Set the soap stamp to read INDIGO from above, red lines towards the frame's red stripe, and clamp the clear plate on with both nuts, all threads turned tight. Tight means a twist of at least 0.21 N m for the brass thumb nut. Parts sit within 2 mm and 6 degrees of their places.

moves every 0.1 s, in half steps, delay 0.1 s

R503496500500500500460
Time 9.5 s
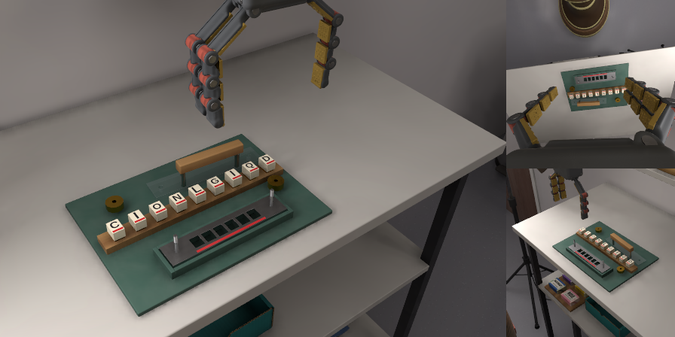C539 R509585379500600500414500449132e562460308

R499500501500504500460
R493506501501510501460
R479518504501522501500
R466528508501536501500
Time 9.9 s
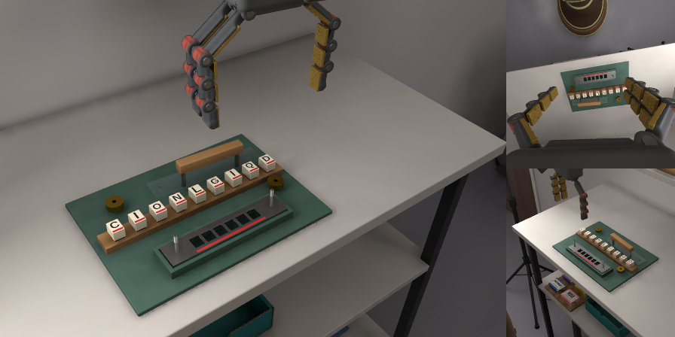C539 R507586380500600500411500453130e561461309

R453540513499546501460
R448546513499552501460
R445546513501556501460
R445546513501556501460
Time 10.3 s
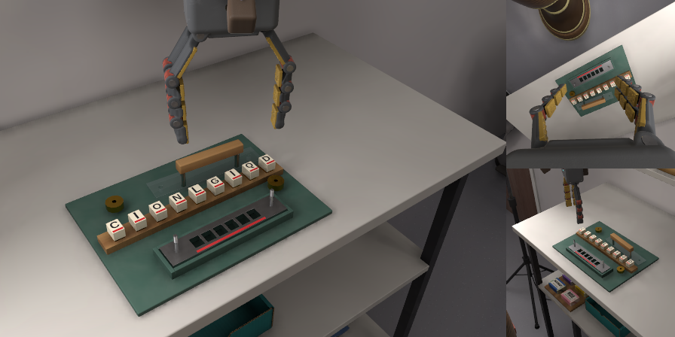C539 R497595383501600499401501486097e553465316

R445546513500556503460
R443546514500556503460
R443546514501556501460
R443548514501556501466
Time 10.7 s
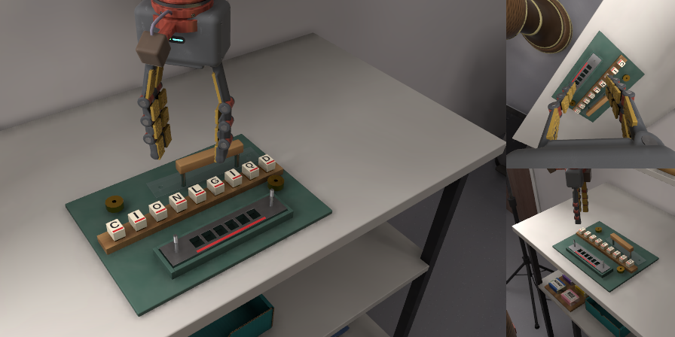C539 R484606386501600500404501527061e543471324

R443548514500558503500
R443548514500558503500
R448552513501554501500
R455560511501548501500
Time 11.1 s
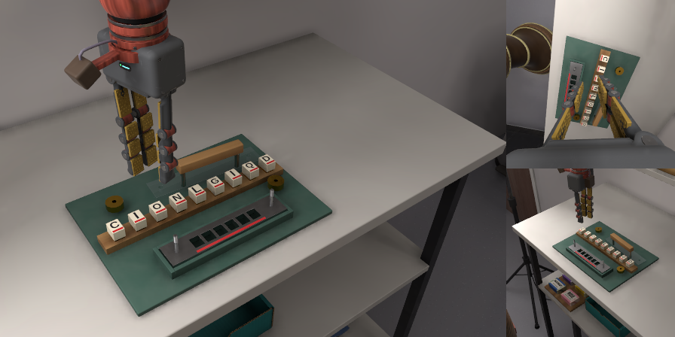C539 R472617389501600499423501564031e532479331

R465566507501536501500
R477566506500524503500
R489556503501514504500
R499538501
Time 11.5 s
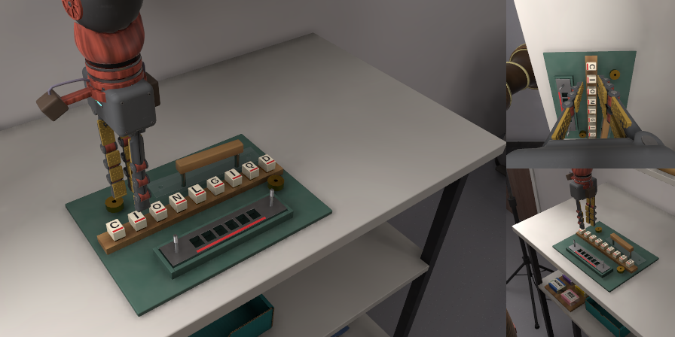C539 R464631390501600499440501580031e523489337

R503518500
hold
hold
hold
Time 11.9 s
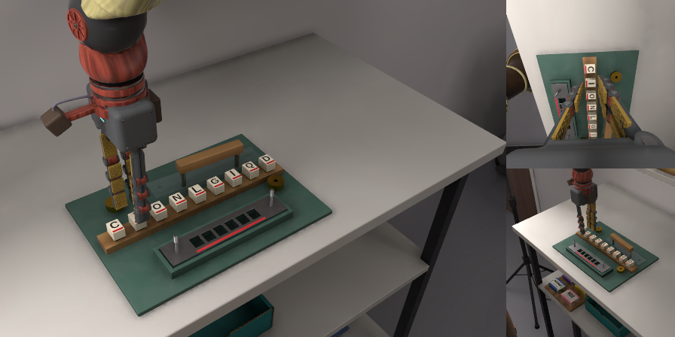C539 R464635390500600500441500581031e521492339

hold
hold
hold
R504494499
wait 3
R504506499
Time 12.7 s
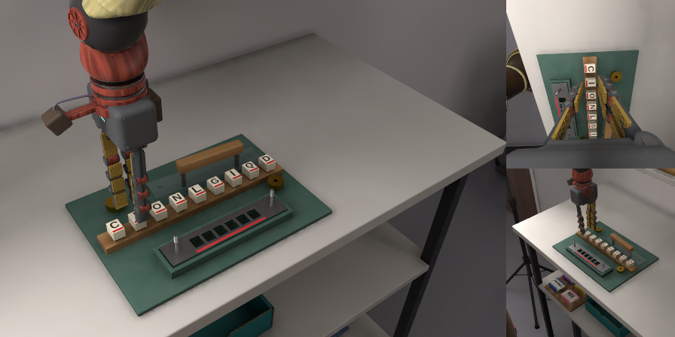C539 R465635390500600500441500581031e521492339

R504514499
R504520499
R503516500
R503510500
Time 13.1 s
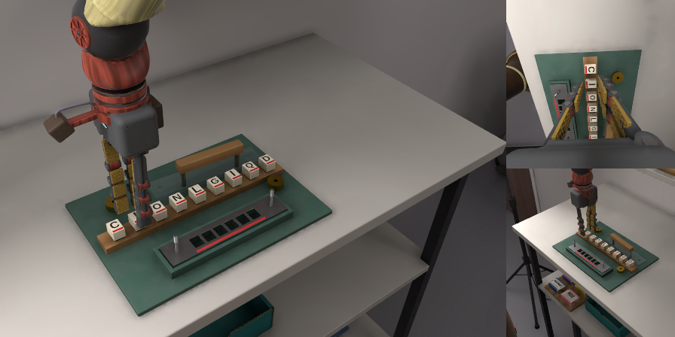C539 R465638390500600500441500581031e520493340

hold
hold
R503494497500500500489
R503496497
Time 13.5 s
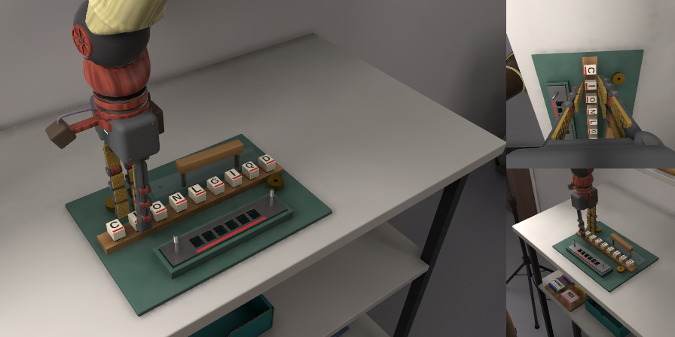C539 R465639391500600500441500581031e520494340

R503498500
hold
hold
hold
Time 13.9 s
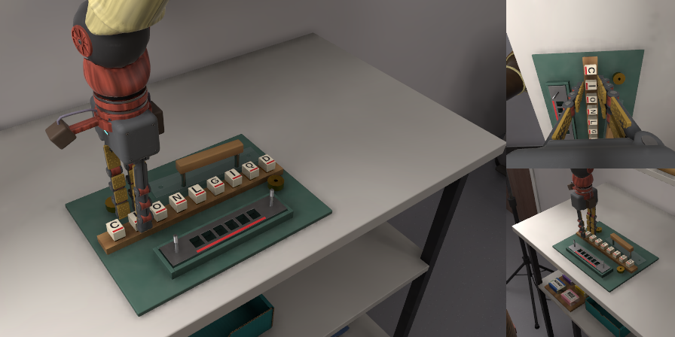C539 R465640390500600500441500581027e520495341

hold
hold
R501488499500500500496
R501476499
R503456497
